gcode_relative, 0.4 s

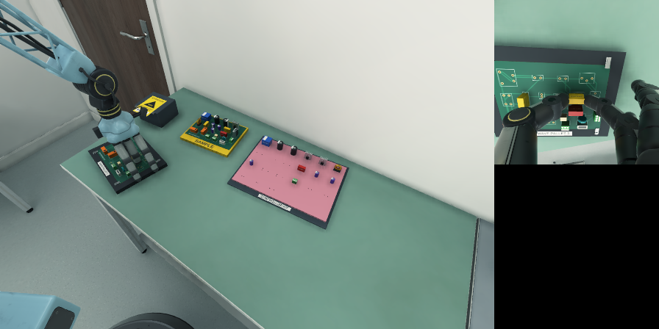R 656 27 45, -3 -3 -100, -70 -72 5, 21, tips 0 -23 175, 30 95 176, 0 21 178, -30 95 176. Camera 96 -399 674, 66 4 -75, 7 -100 1

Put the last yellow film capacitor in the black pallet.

G91 G1 X0.2 Y0.0 Z-4.2 A0.0 B0.0 C0.0 S6.0
